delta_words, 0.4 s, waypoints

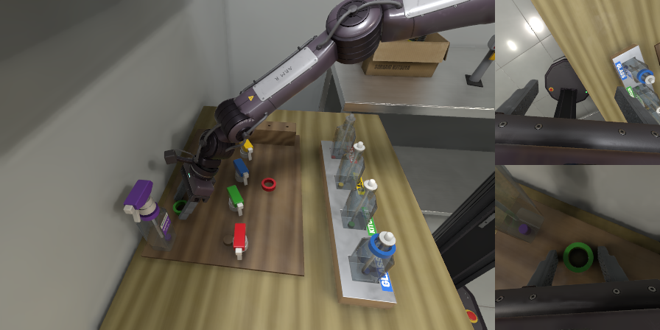R -187 537 391, -53 82 -22, -39 0 92, 57. L 363 236 52, 0 100 0, -74 0 67, 110. Base. Camera 562, -1 70 71, 100 2 0

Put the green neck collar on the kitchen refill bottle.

R right 0 close 20 L right 0 tipaway 0 B500500500
